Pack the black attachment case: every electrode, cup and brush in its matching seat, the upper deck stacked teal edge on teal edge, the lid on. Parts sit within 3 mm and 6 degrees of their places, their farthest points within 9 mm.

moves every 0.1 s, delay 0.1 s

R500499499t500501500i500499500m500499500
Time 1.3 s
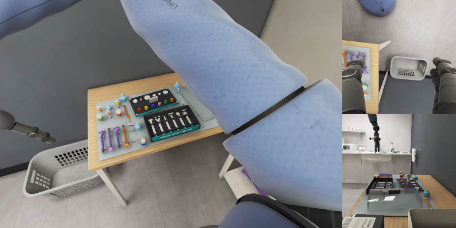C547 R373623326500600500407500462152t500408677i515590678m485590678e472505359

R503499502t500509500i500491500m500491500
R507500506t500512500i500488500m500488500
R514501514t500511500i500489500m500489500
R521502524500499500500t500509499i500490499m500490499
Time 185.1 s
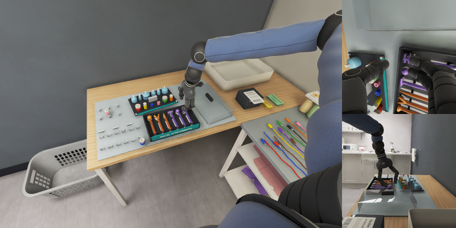C547 R521667432489595528533530410045t500465676i515533678m485533678e627546375

hold
hold
R500503499e499500501
R499507499
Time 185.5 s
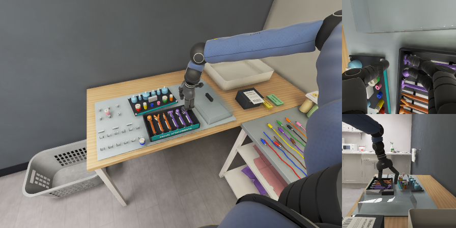C547 R521667432489595529531531410045t500465676i515533678m485533678e626547375

R499509499
R499508499
R500505499
R499503499501499500500
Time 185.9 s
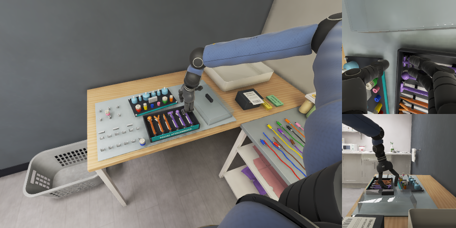C547 R521673432490595529531531410045t500465676i515533678m485533678e625549376

R499501498501498500500
R497499499500497500500
R497499499500497500500
R497498499500497500500
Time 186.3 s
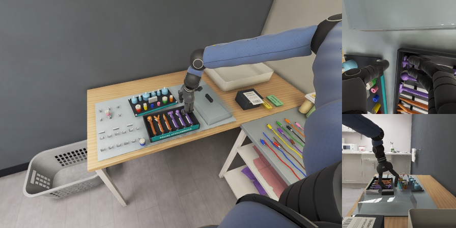C547 R520674433489595529534531411045t500465676i515533678m485533678e625550376

R498498499
hold
R499498499
R499496499
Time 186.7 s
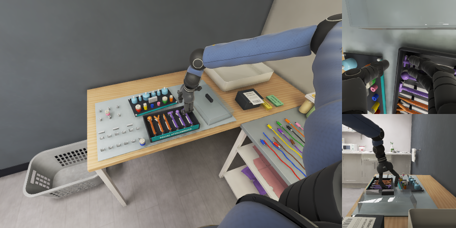C547 R520674433488595528536531412045t500465676i515533678m485533678e625550376

R500493499
R500490498
R500487498
R499485499
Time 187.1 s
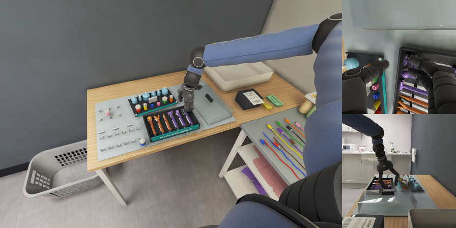C547 R520672432488595528535531412045t500465676i515533678m485533678e626549376

R499490499
hold
R500499499
hold
R500499499
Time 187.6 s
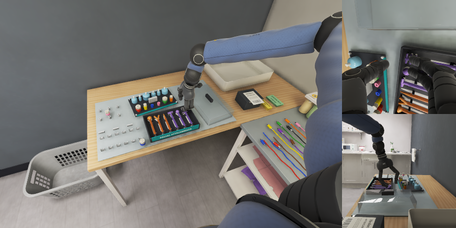C547 R520669432488595528535531412045t500465676i515533678m485533678e626548376

R501503498500502500500
R502508498500505500500
R502510498
R500509499
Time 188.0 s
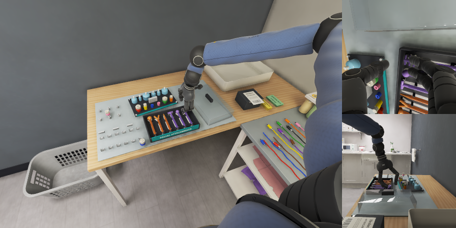C547 R520671432489595529532531410045t500465676i515533678m485533678e626549376

R500506499
R499503499e498499501
R500500499501502500500e498499502
R501498500501503500500
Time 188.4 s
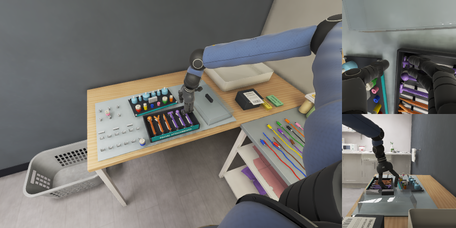C547 R521675432489595529531531410045t500465676i515532678m485533678e625550376

R501499500500504500500
R501499501500503500500
R500499500500502500500
R500498499
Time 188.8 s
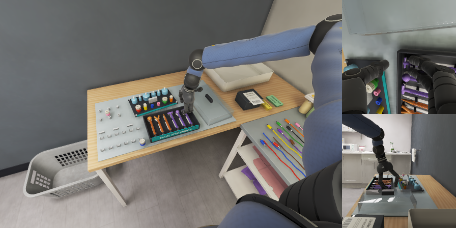C547 R521675433491595529527531409045t500465676i515532678m485533678e625550377

Rm500501501
R499496499
R499493499
R499490499
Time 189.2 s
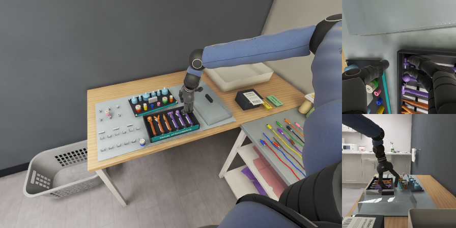C547 R521674433491595529526531409045t500465676i515533678m485534678e625550377

R500487499m500499500
R500485499
R500489499
hold
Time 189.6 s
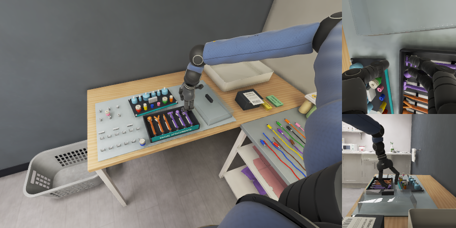C547 R521669433491595530527531409045t500465676i515533678m485533679e626548376

hold
R499505496500497500500
R498510494500495500500
R499511495500496500500
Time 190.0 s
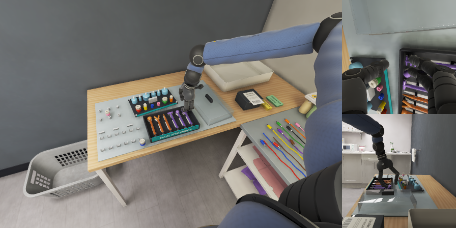C547 R521671433490595529529531409045t500465676i515533678m485533679e626548376

R500508498
R500505499
R499503499
R498501499500499500500
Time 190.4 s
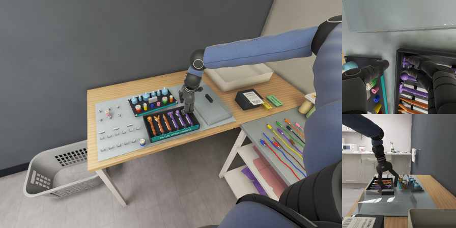C547 R521675432489595529531531410045t500465676i515533678m485533678e626551376

R497500499500497500500
R497499500501496500500
R497499500501496500500
Rm500501499
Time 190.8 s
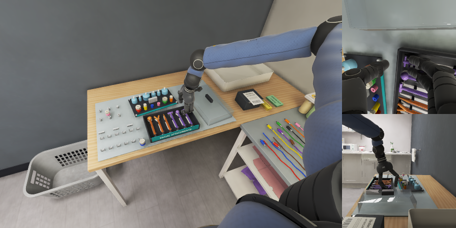C547 R520675433488595529535531412045t500465676i515532678m485532678e626551376

hold
R499498498500500500500
R499497498i500501500m500501500
R499494499m500501501
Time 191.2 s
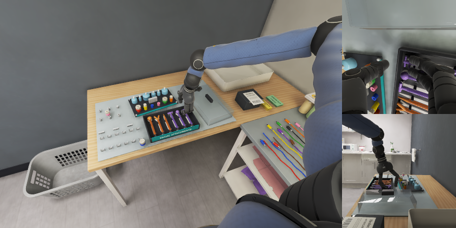C547 R520675432488595529536531412045t500465676i515533678m485533677e626551376

R500490499
R500486499e500493500
R499485499
R499489499m500499500
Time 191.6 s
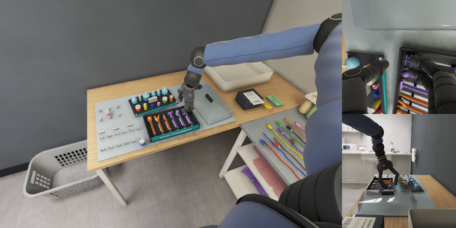C547 R520670432488595529536531412046t500465676i515533678m485534678e626548376

hold
hold
hold
R493492502499500499500t500504500i500496500m500495500
R486484505498500499500t500512500i500488500m500488500
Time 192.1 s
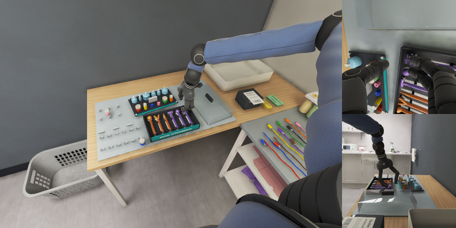C547 R520668432488595529536531412045t500465676i515533678m485533678e626547375

R472476510496499498500
R461474514493499497500t500502500i500498500m500498500
R450479519491499496500t500505499i500496499m500495499
R444489521491499495500t500501500i500499500m500498500e426491529
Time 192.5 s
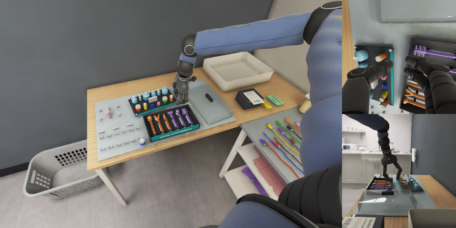C547 R510661437490597523537525411025t500475677i515524678m485523678e615543382

R443496522491498495500t500505499i500496499m500495499e422494526
R444497522491498495500t500506499i500495499m500495499
R450499519492499496500t500500501i500501500m500499500
R455500516493499496500t500502500i500499500m500498500
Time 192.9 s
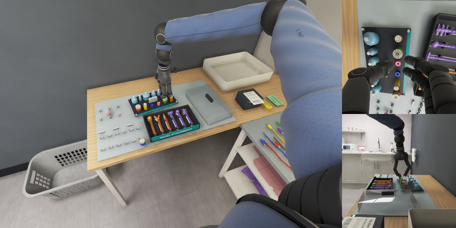C547 R490659444495599510540511409021t500478676i515522677m485520678e584540392

R468504511495499497500t500497501i500500501m500502501e445500506
R479507507e459497503
R491505503499500499500e478498501
R497501500500500500500e492500500
